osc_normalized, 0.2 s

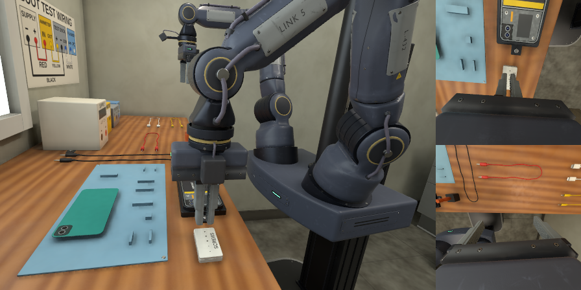R 362 -360 1070, 0 0 -100, 0 -100 0, 110. L 445 244 866, 0 0 -100, -99 10 0, 7. Camera 550 571 1085, -33 -90 -27, -94 32 7

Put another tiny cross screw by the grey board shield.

[0.000, 0.000, 0.000, 0.000, 0.000, 0.000, -1.00, -0.005, 0.101, -0.028, 0.000, 0.000, 0.000, 0.85]
